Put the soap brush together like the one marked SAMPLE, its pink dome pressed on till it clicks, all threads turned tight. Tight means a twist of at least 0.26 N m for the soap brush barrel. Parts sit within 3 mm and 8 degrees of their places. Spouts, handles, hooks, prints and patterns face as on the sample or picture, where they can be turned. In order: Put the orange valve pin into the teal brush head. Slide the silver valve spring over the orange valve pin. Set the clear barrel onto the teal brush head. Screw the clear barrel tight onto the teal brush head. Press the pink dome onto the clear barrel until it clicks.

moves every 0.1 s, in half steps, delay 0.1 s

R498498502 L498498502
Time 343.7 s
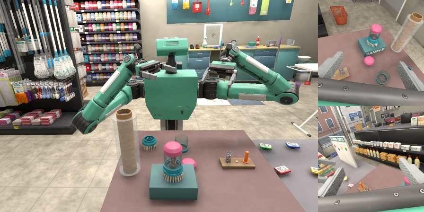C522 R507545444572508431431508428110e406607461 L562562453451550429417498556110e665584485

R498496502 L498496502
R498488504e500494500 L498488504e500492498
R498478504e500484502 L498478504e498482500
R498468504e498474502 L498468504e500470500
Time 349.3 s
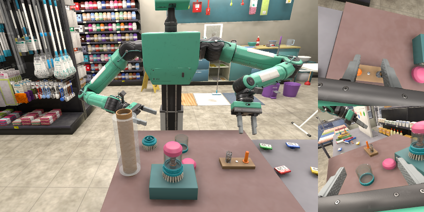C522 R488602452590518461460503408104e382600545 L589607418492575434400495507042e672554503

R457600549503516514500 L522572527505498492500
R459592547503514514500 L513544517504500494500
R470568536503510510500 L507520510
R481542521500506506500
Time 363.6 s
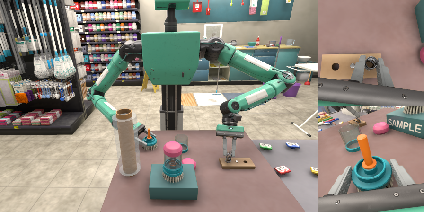C522 R487636458582529450448500415075e388605560 L574633420486578439403500523023e662571495

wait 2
L498484502
L496468504
L485456509500504500500
L467452516500512500500
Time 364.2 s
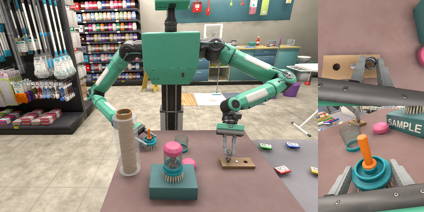C522 R487636458582529450448500415075e388605560 L573629420486578439403500523023e663570495

L442440526500520500500e490490473
L420432536500528500500e481494461
L407432541500532500500e471502454
L401440545500532500500e460510447
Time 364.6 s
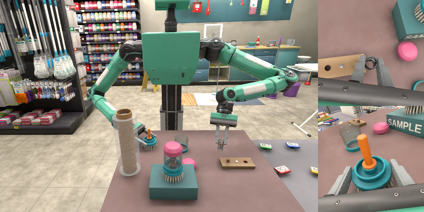C522 R487636458581529450448500415075e388605560 L562617425478578442407500536023e661569490

L393450548500532500500e448518439
L389462550500534500500e437524436
L387474552500534500500e427526435
L385482554500532500500e419528435
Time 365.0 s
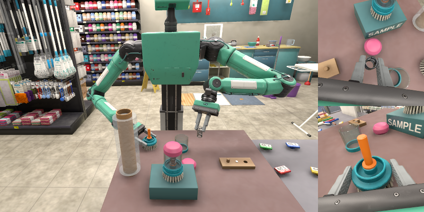C522 R487636458581529450448500415075e388605560 L540607434465578449418500557023e650572478

L383488554500532500500e411528438
L383494554500534500500e406528442
L385496554500534500500e404526449
L387498554500532500500e400520453
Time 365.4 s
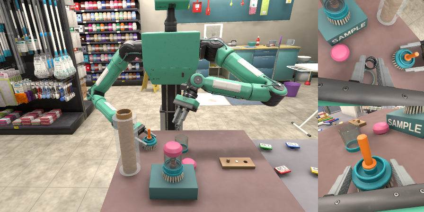C522 R487636458582529450448500415075e388605560 L515604445454579459434500575023e632578464

L389498554500532502500e401514459
L397500549500530502500
L423502539500524500500
L448506528500516500500
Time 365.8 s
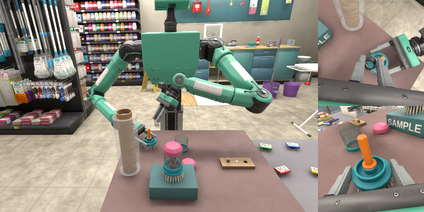C522 R487636458582529450448500415075e388605560 L492605456445578471453500588023e611582455

L471516516
L487520509
L498514506
hold
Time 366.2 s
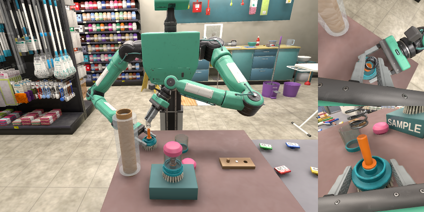C522 R486636458582529450448500415075e388605560 L484608459444579475460500591023e603584454

hold
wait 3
L504498500
hold
hold
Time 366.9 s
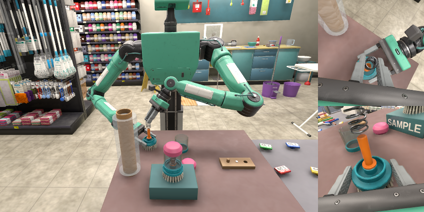C522 R486636458582529450448500415075e388605560 L484608459443578475459500591023e603585455

hold
L504506502
L504514504
L504518504
L502522502
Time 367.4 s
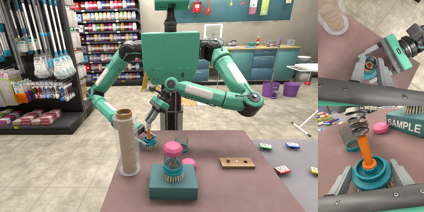C522 R486636458582529450448500415075e388605560 L484610459443578475459500591023e604585455

L502526502
L502532502
L502534502
L502532502
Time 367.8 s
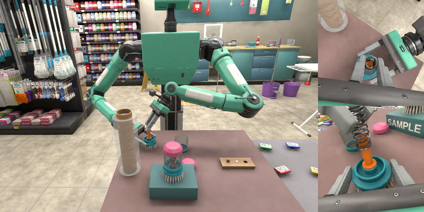C522 R486636458582529450448500415075e388605560 L484616459443579475459500591023e605588458

L502528502e506504506
L502522502e504502504
L500512502
hold
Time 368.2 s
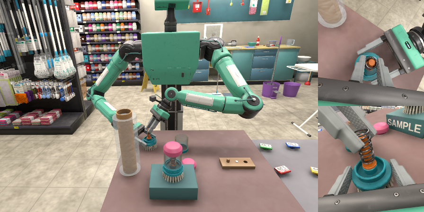C522 R486636458582529450448500415075e388605560 L484622459443578475459500591023e606590459

hold
L502498502
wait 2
L500496502
hold
L500498502
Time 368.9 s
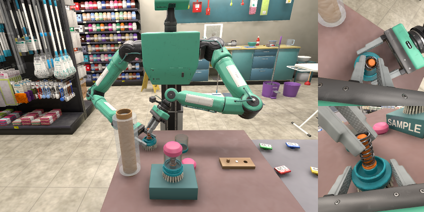C522 R486636458582529450448500415075e388605560 L484623459443578475459500591023e606591460

hold
hold
L502498502500502500523
hold
hold
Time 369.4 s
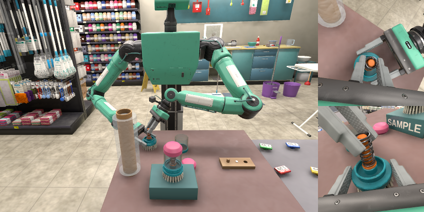C522 R486636458582529450448500415075e388605560 L484623460443579475460500592029e606590460

hold
hold
hold
L508488503504496496500
L515474507509492491500
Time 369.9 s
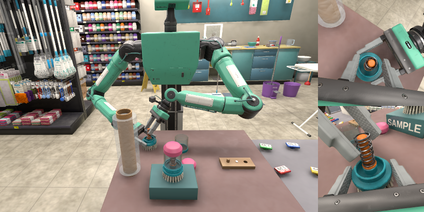C522 R486636458582529450448500415075e388605560 L484623459444579476460500592046e606590459

L528464506515486487500
L546464503521482481540
L570484493524478474540
L589506486526474470540
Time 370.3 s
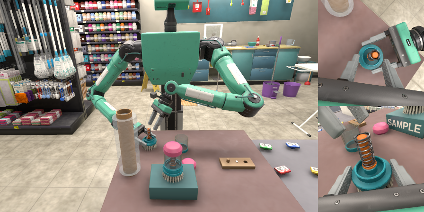C522 R486636458582529450448500415075e388605560 L491616460456587480450494586058e605586456

L603522479528470466523
L608526474528468464500e542474499
L607526477524468464500
L597522479520470465500
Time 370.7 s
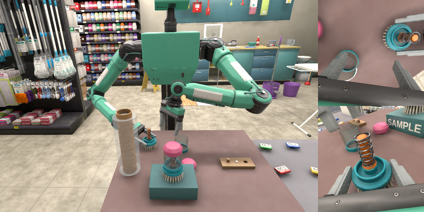C522 R486636458582529450448500415075e388605560 L512620455482598492430493571092e613582456

L571516485514476473500
L545510491509486483500
L522504496503494492500
hold
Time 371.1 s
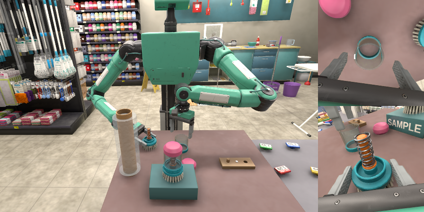C522 R486636458582529450448500415075e388605560 L526624452499600500420499560092e618579457

hold
hold
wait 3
L500500504
hold
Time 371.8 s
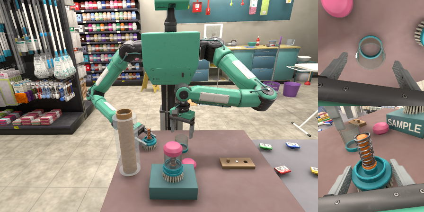C522 R486636458582529450448500415075e388605560 L526624452500600500420500560092e618579457

hold
hold
L502510500
L502522500
L502534502
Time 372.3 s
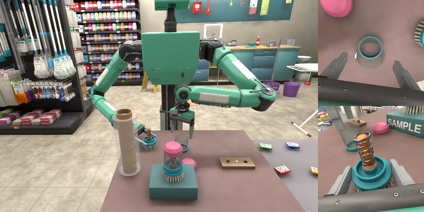C522 R486636458582529450448500415075e388605560 L526625452500600500420500560092e618579457

L504538502
L504536500500500500500
L502528500
L502516500
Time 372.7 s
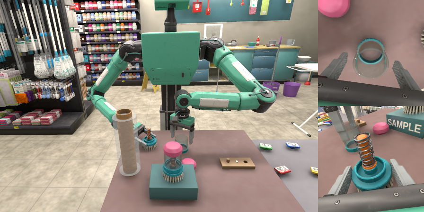C522 R486636458582529450448500415075e388605560 L526632452500600500420500560092e618582459

L502504502500500500500
hold
L500498502500500500468
L500498502
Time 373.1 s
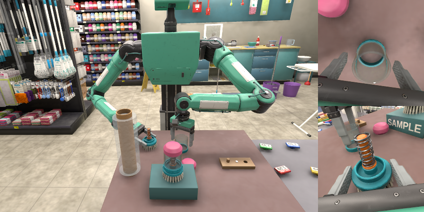C522 R486636458582529450448500415075e388605560 L526635452500600500420500560092e618583459

hold
hold
hold
hold
L502482502500498500495
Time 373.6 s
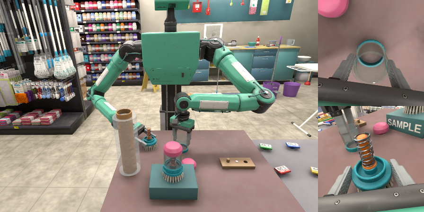C522 R486636458582529450448500415075e388605560 L526635452500600500420500560065e618583459

L502460502500496500500
L500430502500488500500
L498404502500482500500e490464475
L488392505500478500500e481432455
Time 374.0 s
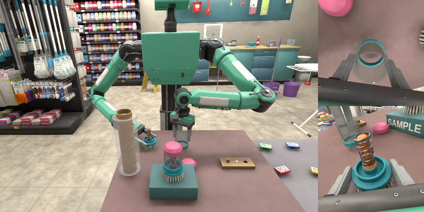C522 R487636458582529450448500415075e388605560 L526627452500600500417500556065e618581458

L471394510500478500500e466408442
L437416516502476500500e436408438
L407442522502476500500e402436447
L388470526500476500500e381474462
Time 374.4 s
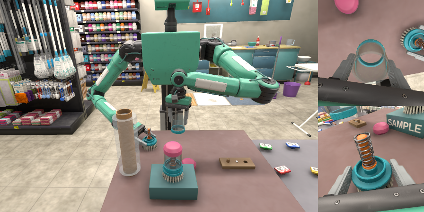C522 R487636458582529450448500415075e388605560 L519606453500600500409500542065e610564447

L382488528500476500500e376480473
L390498528500476502500e386476482
L405504523500480502500e401486493
L437522516500488502500
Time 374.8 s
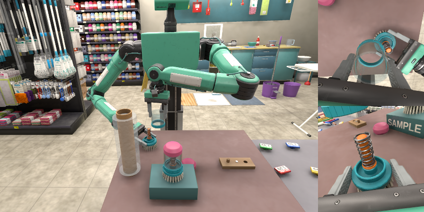C522 R487636458582529450448500415075e388605560 L495602458501600500403501525065e585558440

L468542508498494502500
L490558503
L500564502
L502554502500500500500
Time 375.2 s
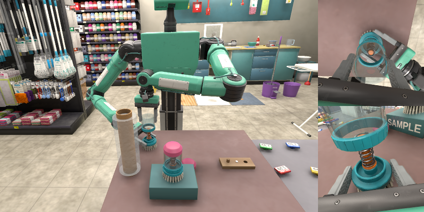C522 R486636458582529450448500415075e388605560 L485610460500600500402500519065e576561441

L502542502
L502522502
hold
hold
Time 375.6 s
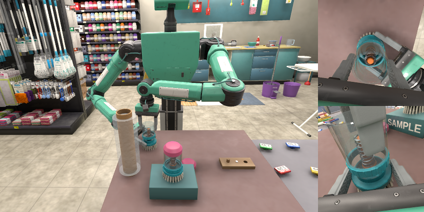C522 R486636458582529450448500415075e388605560 L485620460500600500402500519065e576566443

hold
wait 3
L504498502
hold
hold
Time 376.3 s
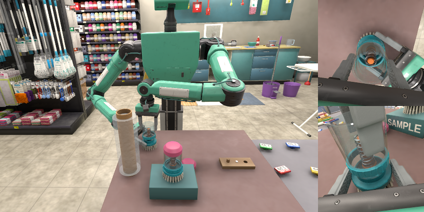C522 R486636458582529450448500415075e388605560 L485620460500600500402500519065e576566443

hold
L502500502
L500504502
L500508502
L500510502
L502510502
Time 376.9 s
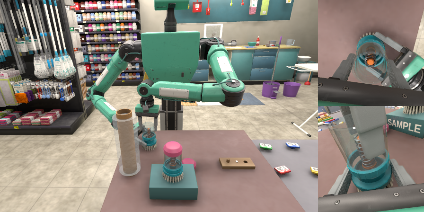C522 R486636458582529450448500415075e388605560 L485621460500600500402500519065e576567443

L502510502
L504510502
L502510502
R502498502 L502496502
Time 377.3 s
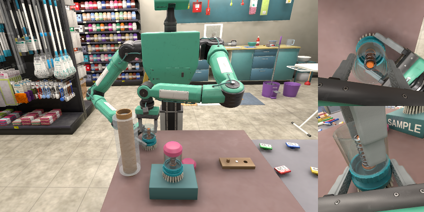C522 R486636458582529450448500415075e388605560 L485623460500600500402500519065e576568443

hold
hold
L502496502
hold
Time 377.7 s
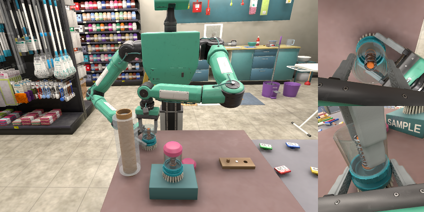C522 R486636457582529450448501415075e388605560 L485624460500600500402500519065e576568443

hold
L502498504500526500500
L502498502500556500500
L502498502500582500500
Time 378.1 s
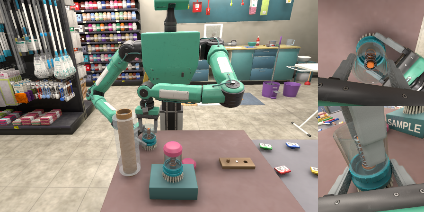C522 R486636458581529450448500415075e388605560 L485623460500600500403500526065e576567443

L502498502500598500500
L502500502500606500500
L502498502498608502500
L502498502500610502500
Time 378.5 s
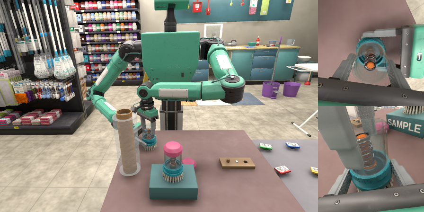C522 R486636458582529450448500415075e388605560 L485623460500600500441500581065e575561441

L502496502500610500500
L502496502498610500500
L502498502498608500500
L502496502498608500500
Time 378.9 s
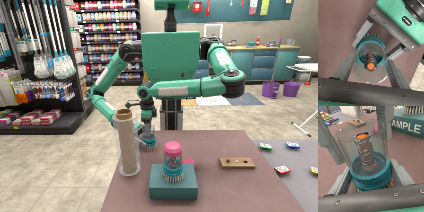C522 R486636457581529450448500415075e388605560 L485624460500600501517499599065e574555439

L502496502500610500500
L502496502500610502500
L502498502498608502500
L502496502498608502500
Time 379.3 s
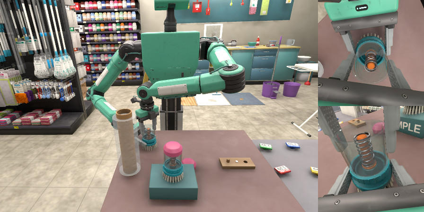C522 R486636458581530450447500415075e388605560 L485624460500600501582499557065e573550438

L502496502498610500500
L502496502500610500500
L502496502500608502500
L502496502500608502500
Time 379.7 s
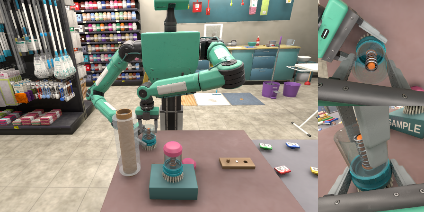C522 R486636458581530450447500415075e388605560 L485624460501600500598499480065e572545438

L502496502500610502500
L502496502500610502500
L500496502500606502500
L500496502500592502500
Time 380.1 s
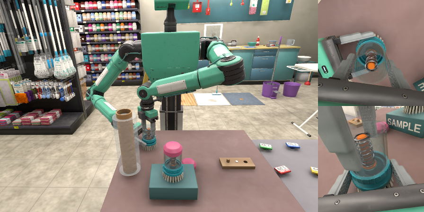C522 R486636458581530450448500415075e388605559 L485624460500600500554500416065e571541437

L502498502500572500512
L502496502500542502500
hold
hold
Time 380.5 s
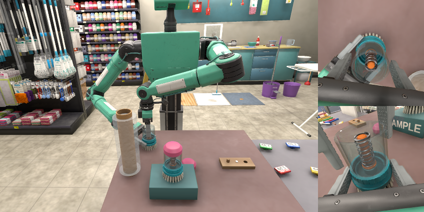C522 R486636458581529450448500415075e388605560 L485624460500600500505500400077e570539437

L502500502500494500500
L502500502500472500500
L502500504500446500500
L502498504500420500500
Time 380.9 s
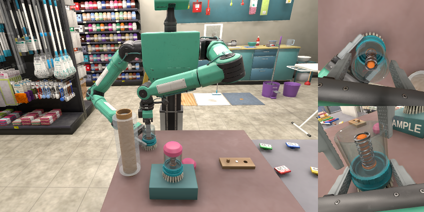C522 R486636458582529450448500415075e388605560 L485624460500600501512501401077e570540437

L502498502500402500500
L504498502500392500500
L504498502500390500500
L502498502500392500500
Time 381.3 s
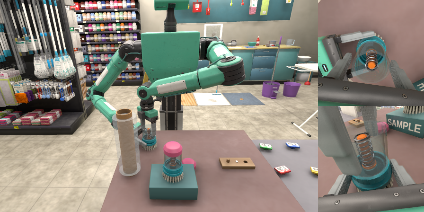C522 R486636458582529450448500415075e388605560 L485624460500600500571500430077e571543438

L502500502500392500500
L502500502500392502500
L502498502500390502500
L504498502500390500500
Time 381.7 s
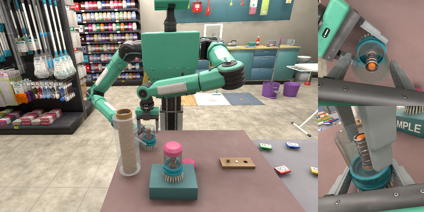C522 R486636458581529450448500415075e388605560 L485624460500600500600500502077e572547438

L502498502500392500500
L502498502500392500500e502520504
L502498502500390502500
L502498502500390502500
